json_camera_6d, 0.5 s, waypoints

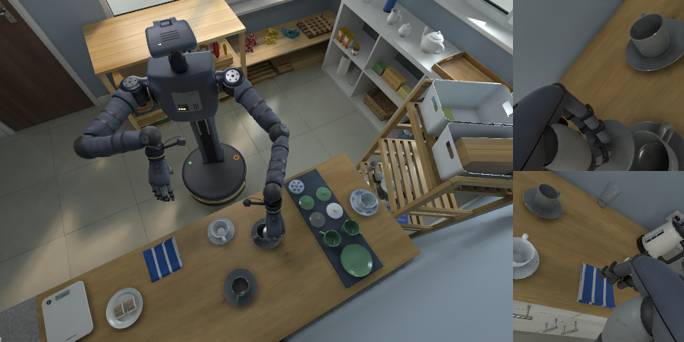R -345 57 986, -1 45 89, 14 88 -45, 96, tips 15 -12 123, 21 106 124, 4 106 125, -13 107 122, -28 104 102. L 58 264 1057, -1 45 89, -14 -89 45, 4, tips 13 -35 124, 20 -49 123, 3 -59 125, -12 -51 122, -28 -53 109. Base. Camera 1201, 1 -45 -89
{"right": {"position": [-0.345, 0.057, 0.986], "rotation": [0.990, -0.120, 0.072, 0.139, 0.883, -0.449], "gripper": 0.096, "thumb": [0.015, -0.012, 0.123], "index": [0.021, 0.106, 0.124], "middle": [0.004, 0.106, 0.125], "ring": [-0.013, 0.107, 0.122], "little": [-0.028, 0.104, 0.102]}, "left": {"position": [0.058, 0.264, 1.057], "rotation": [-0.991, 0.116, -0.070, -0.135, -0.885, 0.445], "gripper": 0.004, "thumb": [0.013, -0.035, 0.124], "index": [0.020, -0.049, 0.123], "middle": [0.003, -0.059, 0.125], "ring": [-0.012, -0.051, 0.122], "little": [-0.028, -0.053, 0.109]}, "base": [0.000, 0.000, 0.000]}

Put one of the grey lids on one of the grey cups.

{"right": {"position": [-0.345, 0.057, 0.986], "rotation": [0.990, -0.120, 0.072, 0.139, 0.883, -0.449], "gripper": 0.096, "thumb": [0.015, -0.012, 0.123], "index": [0.021, 0.106, 0.124], "middle": [0.004, 0.106, 0.125], "ring": [-0.013, 0.107, 0.122], "little": [-0.028, 0.104, 0.102]}, "left": {"position": [0.037, 0.261, 1.078], "rotation": [-0.993, 0.102, -0.064, -0.120, -0.883, 0.455], "gripper": 0.000, "thumb": [0.012, -0.047, 0.120], "index": [0.020, -0.049, 0.123], "middle": [0.004, -0.049, 0.120], "ring": [-0.012, -0.051, 0.122], "little": [-0.028, -0.053, 0.109]}, "base": [0.000, 0.000, 0.000]}
